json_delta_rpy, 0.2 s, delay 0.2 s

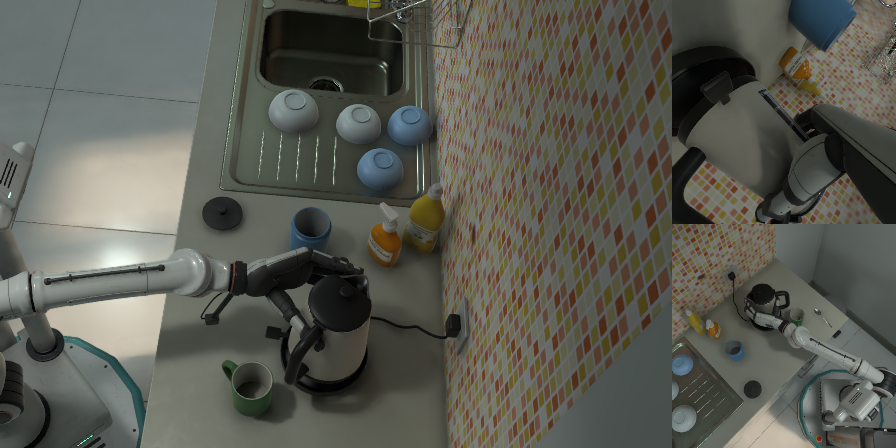R 479 567 192, 97 23 -3, -23 95 -19, 126, tips 22 -13 176, 31 139 178, 7 129 179, -17 124 172, -38 134 152. Camera 921 -21 1599, -36 43 -83, 65 75 10

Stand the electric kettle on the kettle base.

{"arm": {"position": {"x": -0.3, "y": -0.1, "z": -9.7}, "grip": 0.81, "little": {"little_x": -0.9, "little_y": 2.5, "little_z": -0.5}}}
